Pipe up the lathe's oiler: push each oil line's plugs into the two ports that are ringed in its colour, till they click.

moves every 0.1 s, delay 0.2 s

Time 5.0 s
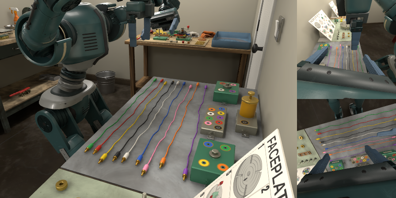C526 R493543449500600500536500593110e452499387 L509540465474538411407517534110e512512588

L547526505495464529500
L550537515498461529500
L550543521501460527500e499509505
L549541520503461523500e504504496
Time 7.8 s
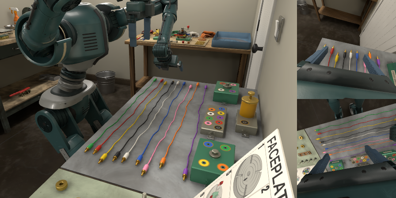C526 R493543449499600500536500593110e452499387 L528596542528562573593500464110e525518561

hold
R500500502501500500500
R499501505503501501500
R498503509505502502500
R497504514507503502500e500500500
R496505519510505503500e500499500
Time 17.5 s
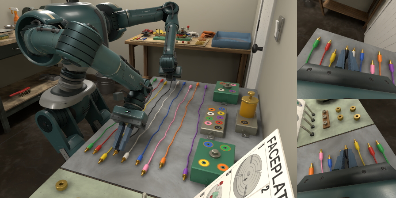C526 R477607393465571439413500550012e458526379 L533607543513571569598499482012e526526566

R521462496512518492500e477480490 L508462466486478501500
R521463495511518491500 L507464463485478500500
R524465495510518490500 L508465460485478498500
R526466495509518489500 L508467457486478497500
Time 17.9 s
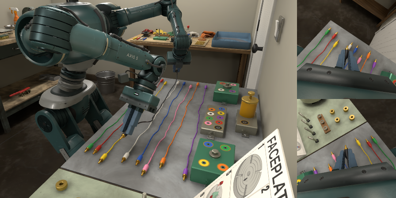C526 R485593391462583459427500568012e448518375 L535593530494583556599500510012e524520568

R528468495508517489500 L507468453487479496500e500486484
R530470495508517489500 L507470450487480496500e501487479
R531472495507516489500 L506472447488481495500e501488475
R533474495506515489500 L506474444489482494500e501490471
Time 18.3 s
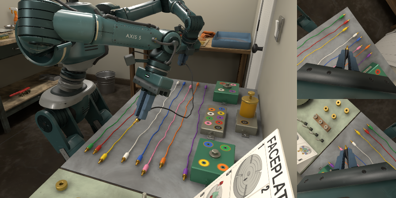C526 R498578389469593482449500586012e445515374 L539578508484593533590500543012e524515561

R535475495505514490500 L505476441490483493500e500490466
R537477495504514490500 L505478438490483493500e499491463
R538479495503513490500 L505480436491484493500e497492458
R539482495503512489500 L505483436491485493500e495494455
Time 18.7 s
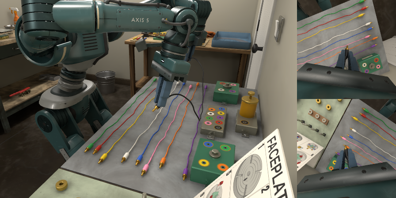C526 R511569387479597493465499594012e448513377 L541569487486597518578499562012e524511548

R539484495503512488500 L506487435491486491500e492496455
R539486494503511486500 L508492435490487489500e490497456
R539490493503510483500 L511501437489489486500
R537495492502509480500 L515510441488490484500
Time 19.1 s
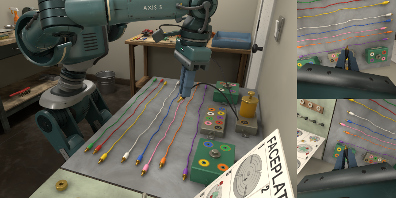C526 R529561385498600500483499599012e455512381 L544563456498600502562500578012e521509529

R533502491502507477500 L519522448486492481500
R529507492502504475500 L522532457486495479500
R524513492502502475500e476513480 L524540466486498478500e501512492
R519516493502501475500e474515480 L524544472486500478500e502513493
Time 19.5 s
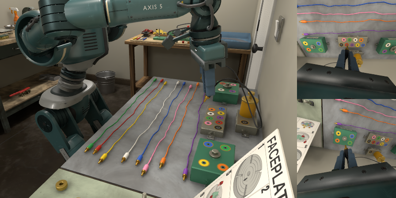C526 R542562382530595502492500600012e452515378 L552573436525596485554499584012e519512517

R516518493502500477500e475517482 L522544478487501480500e502515493
R513520494502500480500 L518544482489501483500e501519490
R510524496501500486500 L513541488493501488500e500520489
R506528498501500492500 L508540493496501492500e500522489
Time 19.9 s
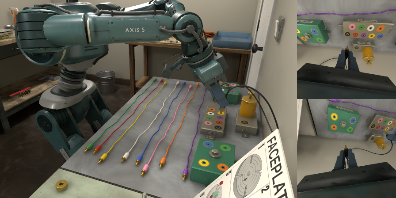C526 R549570379557582505492500600012e443522371 L560590427548582469553500585012e519519513

R502526500500500496500 L504532498e500517494
R500521500 L501524500
R500513500 L500513501
R500507500 L500507501
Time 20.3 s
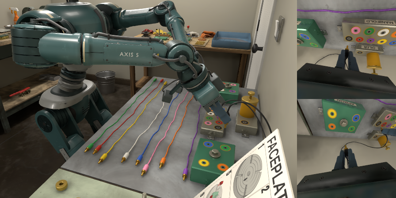C526 R550580379562578505492500600012e441527369 L561602425552579467554500584012e519526510

R500502500 L501503501
hold
L500500501
R500500500
